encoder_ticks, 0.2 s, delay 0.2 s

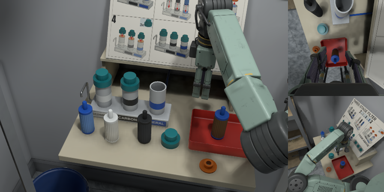R joints -77 111 54 126 50 104 115, 518 30 187, -1 -1 -100, 9 -100 0, 55. Torso joints 557. Base. Camera 398 799 791, 28 -71 -65, -93 -38 1
1167,3308,2657,3477,2619,3234,3351,55,557,0,0,2048

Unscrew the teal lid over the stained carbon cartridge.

1288,3325,2761,3300,2717,3251,3464,55,558,0,0,2048
